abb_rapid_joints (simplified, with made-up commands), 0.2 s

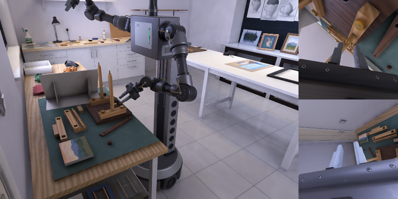R joints 109 57 -52 104 -79 15 -10, 548 -278 718, 60 62 -51, 0 -63 -78, 28. L joints 12 38 -80 129 42 -54 54, 376 104 152, 68 -40 -61, 6 86 -50, 29. Torso joints 920. Base. Camera 928 1197 736, -52 -73 -43, -82 58 1
T_ROB_R: MoveAbsJ [108.8,57.0,-51.8,104.4,-78.9,15.2,-9.5], v10, fine, tool0;
T_ROB_R: g_MoveTo 27.6;
T_ROB_L: MoveAbsJ [12.4,38.0,-80.4,129.5,41.7,-53.6,53.5], v10, fine, tool0;
T_ROB_L: g_MoveTo 28.5;
Set_torso [919.6];
Set_base [0.0,0.0,0.0];

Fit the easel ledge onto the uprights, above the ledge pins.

T_ROB_R: MoveAbsJ [108.8,56.9,-51.8,104.3,-78.9,15.1,-9.5], v10, fine, tool0;
T_ROB_L: MoveAbsJ [16.0,41.3,-81.5,129.7,35.7,-55.1,59.2], v80, fine, tool0;
T_ROB_L: g_MoveTo 68.5;
